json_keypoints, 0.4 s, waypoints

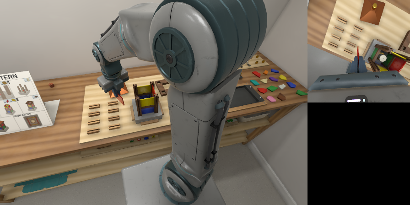R 443 167 221, 12 5 -99, 44 -90 1, 3. Camera -4 129 682, 59 -18 -78, -29 -96 0
{"arm": {"points": [427.8, 160.9, 340.1, 437.5, 177.5, 221.1, 447.6, 157.1, 221.3]}}

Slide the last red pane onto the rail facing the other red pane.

{"arm": {"points": [441.5, 85.6, 382.0, 459.9, 94.7, 263.3, 459.2, 74.7, 263.4]}}
